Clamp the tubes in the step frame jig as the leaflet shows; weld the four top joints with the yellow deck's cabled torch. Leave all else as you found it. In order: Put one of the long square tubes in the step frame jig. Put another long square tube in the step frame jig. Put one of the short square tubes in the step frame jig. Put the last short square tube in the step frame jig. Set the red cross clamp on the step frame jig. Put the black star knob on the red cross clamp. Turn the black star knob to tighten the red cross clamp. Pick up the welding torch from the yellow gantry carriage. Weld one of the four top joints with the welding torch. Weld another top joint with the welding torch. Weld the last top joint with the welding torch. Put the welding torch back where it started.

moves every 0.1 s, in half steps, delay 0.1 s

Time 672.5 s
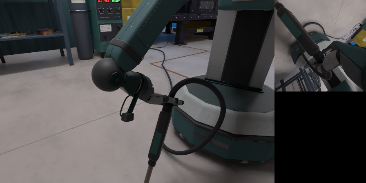C527 R532563352597525497489552585016t516529624i520543615m504578625e543477371

R500510500i500502499e500512500
R498510500i500497497e500512502
R498508500t500500499i500491495e500512502
R498510500e501512504
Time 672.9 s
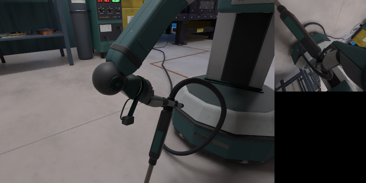C527 R532564352597525497489552585015t516530625i520543614m504578625e543479371

R500510500e500510500
R500508500t500500499i500499501
R498508500t500502499
R498508500t501504499i500500502
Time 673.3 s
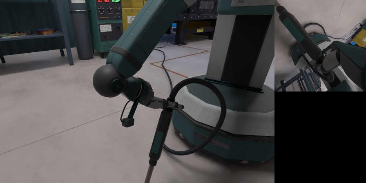C527 R531566352597525497489552585019t515526624i520540615m504578625e543480371

Rt501507499
R500506500t502511499i500498499e500504500
Rt502514499i500496496
hold
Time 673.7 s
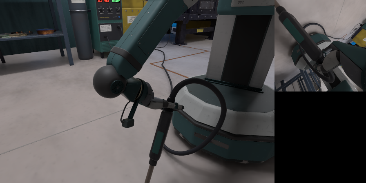C527 R532566352597526497489552585019t515526625i520541616m504578625e543480371

R500502500500500500500t500504499i500498497
R500500500t502504498i500496497
Rt502505497i499494496
Rt501507497i499493496
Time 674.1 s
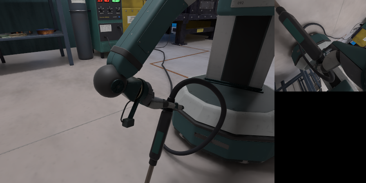C527 R532566352596526497489551585017t516527624i520540614m504578625e543479371

Rt501508498i498493496
Rt500509500i499493497
Rt499494501i500494498
Rt497480500
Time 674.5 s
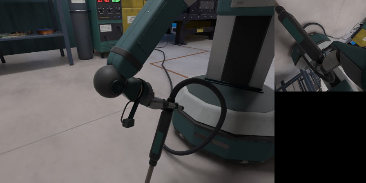C527 R532566352597526497489551585018t516525624i520539614m504578625e543479371

Rt497480499i500496498
Rt497484499i500500499
Rt499496499i500505501
Rt500505500i501507501
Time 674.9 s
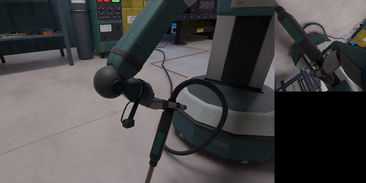C527 R532566352597526497489551585038t513506623i520539614m504578625e543479371

Rt501508500i501507501
Ri501505501
Ri500499500
Rt500503501i499492498
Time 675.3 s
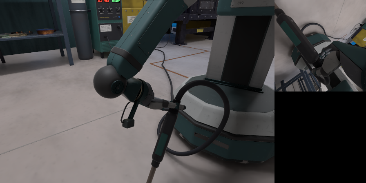C527 R532566352597526497489551585035t514512624i521546616m504578625e543480371

Rt500504501i499493499
Rt500507501i499493498
Rt501509500i499490495
Rt501511499i499488492
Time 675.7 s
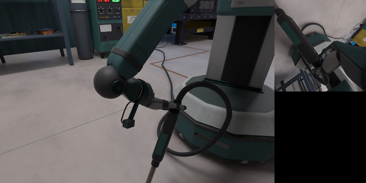C527 R532566352597526497489551585034t514512625i520544618m504578625e543480371

Rt501511498
Rt500512497i498488491
hold
hold
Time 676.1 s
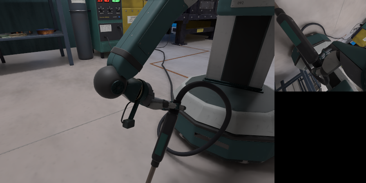C527 R532566352597526497489551585033t515512623i521543617m504578625e543480371

R498500500
hold
hold
hold
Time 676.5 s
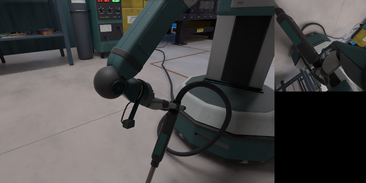C527 R532566352597526497489551585033t515512623i521542616m504578625e543480371

Rt500513502i499495496
Rt499511502i499494495
Ri499492494
R498500500i499488492
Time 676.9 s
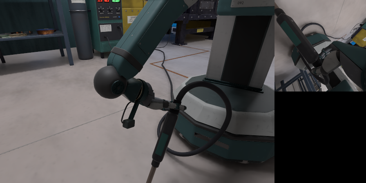C527 R532566352597526497489551585034t514513625i521545617m504578625e543480371

Rt500511500
hold
hold
hold
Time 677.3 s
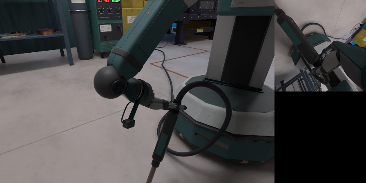C527 R532566352597526497489551585034t514513626i520545617m504578625e543480371

hold
hold
hold
R500498500
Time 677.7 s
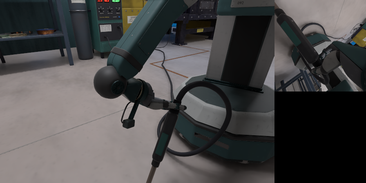C527 R532566352597526497489551585034t514513626i520545617m504578625e543480371

hold
hold
hold
hold
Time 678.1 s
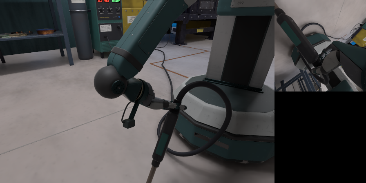C527 R532566352597526497489551585034t514513626i520545617m504578625e543479371

hold
Re496496499
R498498500e493492497
Re493490495
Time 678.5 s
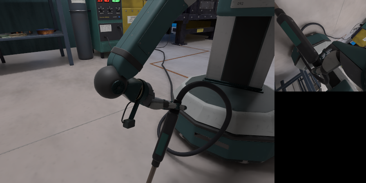C527 R532566352597526497489551585034t514513626i520545617m504578625e543479371

Re493490495
Re493490495
R498496498e493490495
Re493492495
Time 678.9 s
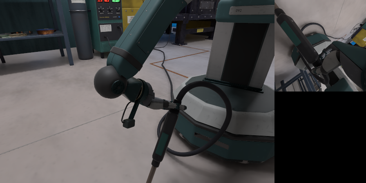C527 R532566352597526497489551585034t514513626i520545617m504578625e541477370

Re495492497
Re495494497
Re498496498
Re498498498
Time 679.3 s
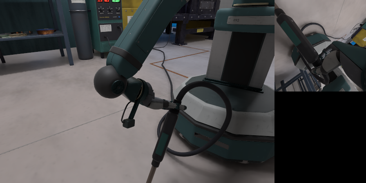C527 R532566352597526497489551585034t515513626i520545618m504578625e541476369

Re498498498
Re498498498
Re498498500
Re498498500
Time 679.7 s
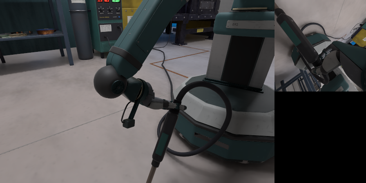C527 R532566352597526497489551585033t515513626i520545618m504578625e541476369

Re498498500
Re498500500
hold
hold
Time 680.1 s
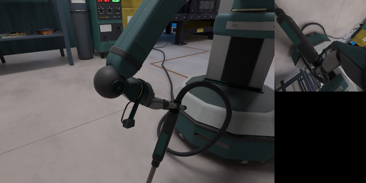C527 R532566352597526497489551585033t515513626i520545618m504578625e541476369

hold
hold
hold
hold
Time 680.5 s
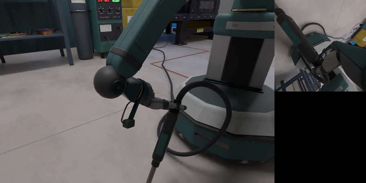C527 R532566352597526497489551585033t515513626i520545618m504578625e541476369

hold
hold
hold
hold
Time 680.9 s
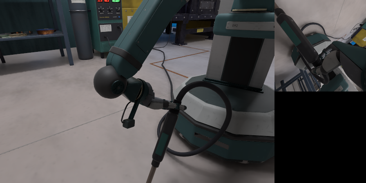C527 R532566352597526497489551585033t515513626i520545618m504578625e541476369

hold
hold
hold
hold
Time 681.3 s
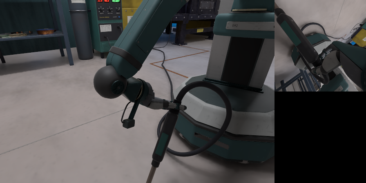C527 R532566352597526497489551585033t515513626i520545618m504578625e541476369

R500498500500500500500
Re498500498
hold
hold
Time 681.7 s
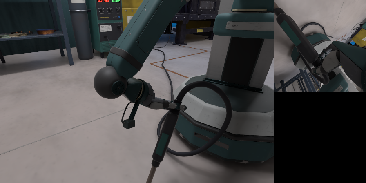C527 R532566352597525497489551585033t515513626i520545618m504578625e541476369

hold
hold
hold
hold
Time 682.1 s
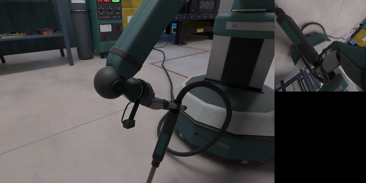C527 R532566352597525497489551585033t515513626i520545618m504578625e541476369

hold
hold
hold
hold
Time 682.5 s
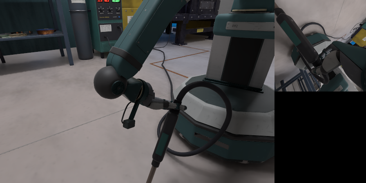C527 R532566352597525497489551585033t515513626i520545618m504578625e541476369

hold
hold
hold
hold
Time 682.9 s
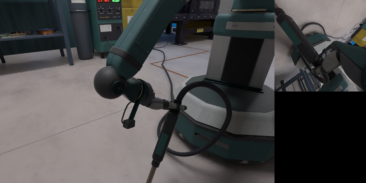C527 R532566352597525497489551585033t515513626i520545618m504578625e541476369

R498496500
hold
hold
R500500500500500500500
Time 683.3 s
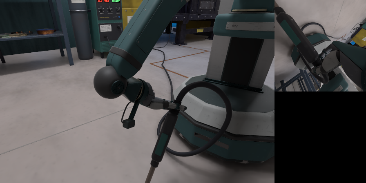C527 R532566352597525497489551585033t517514626i520545618m504578625e541476369

hold
hold
hold
hold
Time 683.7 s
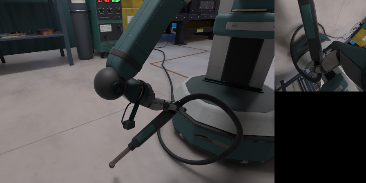C527 R532566352597525497489550586032t519515626i520545617m504578625e541477369

hold
R500496500
hold
hold
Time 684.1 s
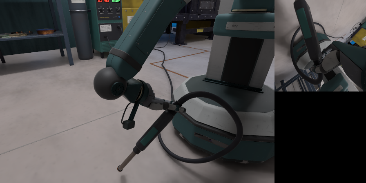C527 R532566352597525497489550586032t519515626i520545617m504578625e541477369

hold
hold
hold
hold
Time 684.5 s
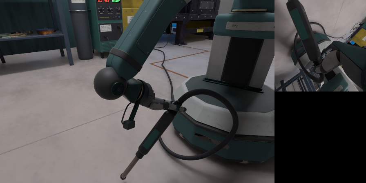C527 R532566352597525497489550586032t519515626i520545617m504578625e541477369

hold
hold
hold
hold
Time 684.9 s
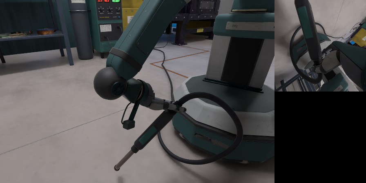C527 R532566352597525497489550586032t519515626i520545617m504578625e541477369

hold
hold
hold
hold
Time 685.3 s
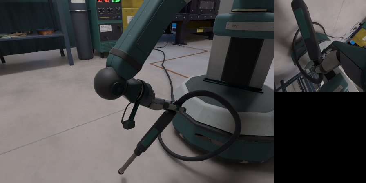C527 R532566352597525497489550586032t519515626i520545617m504578625e541477369

hold
hold
hold
hold
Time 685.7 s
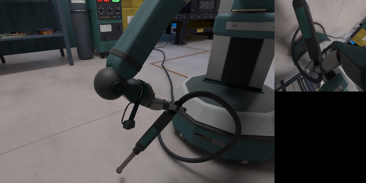C527 R532566352597525497489550586032t519515626i520545617m504578625e541477369

hold
hold
hold
hold
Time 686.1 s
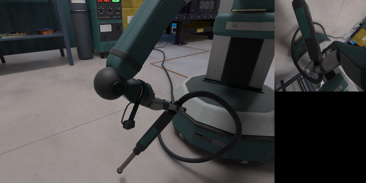C527 R532566352597525497489550586032t519515626i520545617m504578625e541477369

hold
hold
hold
R512496500498498500500
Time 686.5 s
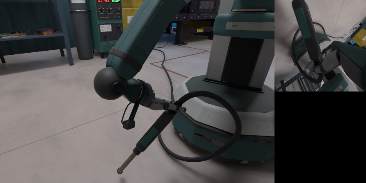C527 R532566352597525497489550586032t519515626i520545617m504578625e541477369

R526496497498494500500
R536496495498492500500
R538498494498492500500
R536498495498492500500
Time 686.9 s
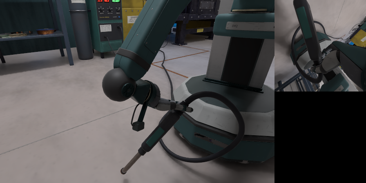C527 R539566351597525501486550585032t519515626i520545617m504578625e543472366

R536498495498492500500
R536498495498492500500
R536498495498492502500
R536498495498492500500
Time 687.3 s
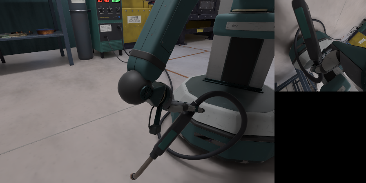C527 R547567351597525507481550584032t519515626i520545617m504578625e546468363

R536498495498492500500
R536498497498492500500
R536498495498492500500
R536498495498490500500
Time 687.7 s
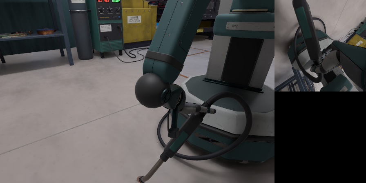C527 R554567350596525513475551583032t519515626i520545617m504578625e550465359

R532500496498492500500
R520498498498494500500
hold
hold
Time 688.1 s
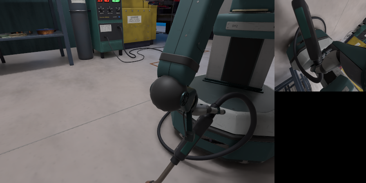C527 R559568350595525517472551582032t519515626i520545617m504578625e553464357

hold
hold
hold
R500496500
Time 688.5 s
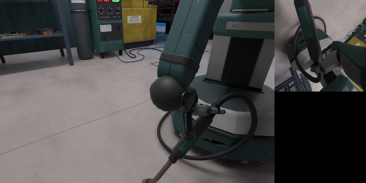C527 R559567350595525517472551582032t519515626i520545617m504578625e553464357

hold
hold
R506500509502500498500
R514504520503500495500
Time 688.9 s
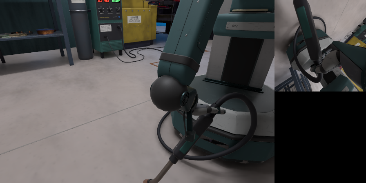C527 R559568351596524517473550582032t519515626i520545617m504578625e553464357

R520506527505502495500
R520504529505502495500
R520506527503500495500
R519510523503500495500
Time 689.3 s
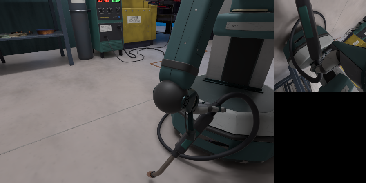C527 R564570356597520517476548585032t519515626i520545617m504578625e552465357

R513514516503500495500
R510518508
R507520505502498498500
R505518503
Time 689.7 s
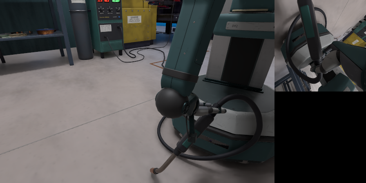C527 R565573358597517517477546586032t519515626i520545617m504578625e551470357

R502510502500500498500
R502502500
hold
hold
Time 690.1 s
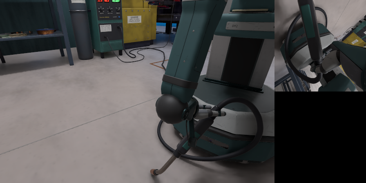C527 R566575359597516517477545586032t519515626i520545617m504578625e551472357

hold
R485490505495504497500
R468484513493508493500
R458480515491510494500
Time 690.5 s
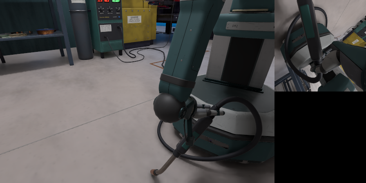C527 R561573360598513513482548586032t519515626i520545617m504578625e549472359

R460480514491508494500
R460480514489508494500
R458480517489508494500
R458480517491510496500
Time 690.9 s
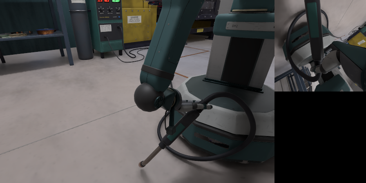C527 R554570363599510507489553584031t519515626i520545617m504578625e543471366

R458484517493510495500
R458486517493508495500
R458486517493508495500
R456486517493508497500
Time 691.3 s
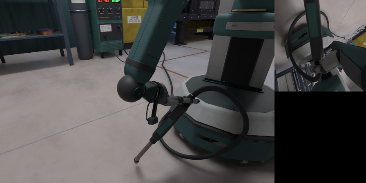C527 R545567366600507499497557582031t519515626i520545617m504578625e538472373

R457488519493508497500
R457488519495508495500
R459490518495508495500
R457492521493508497500
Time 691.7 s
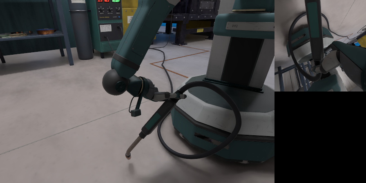C527 R535565370600503491505560580031t519515626i520545617m504578625e535476379

R457490521493508497500
R457490521493508497500
R459494520492508500500
R458498523490508502500
